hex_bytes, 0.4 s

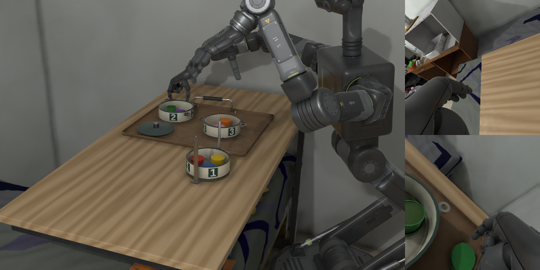R -102 796 2188, 0 100 0, -97 0 23, 40, tips 15 9 124, 14 84 126, 6 44 74, -10 40 66, -21 39 59. L 38 408 1293, 0 100 0, 100 0 8, 96, tips 15 12 123, 21 -106 124, 4 -106 125, -13 -107 122, -28 -104 102. Base. Camera 832, 0 41 91, 100 -1 0

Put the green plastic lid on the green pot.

8007FF8B380080080094180080080080C7FB7FF800800800800800800800800800800800800800800800000800800800800800800800800800800800800800800800800800800
